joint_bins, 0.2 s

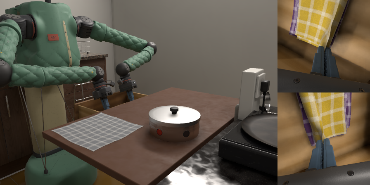R joints 69 33 -100 124 41 -85 1, 590 -9 719, 37 0 -93, 92 10 37, 2. L joints 55 59 -88 132 36 -77 -5, 567 219 710, 37 0 -93, -92 -11 -37, 2. Torso joints 621. Base. Camera 1535 -809 1146, -64 72 -26, 75 66 -2

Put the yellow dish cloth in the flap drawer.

126 128 126 129 124 129 128 7 125 128 126 128 123 129 130 7 128 128 128 128
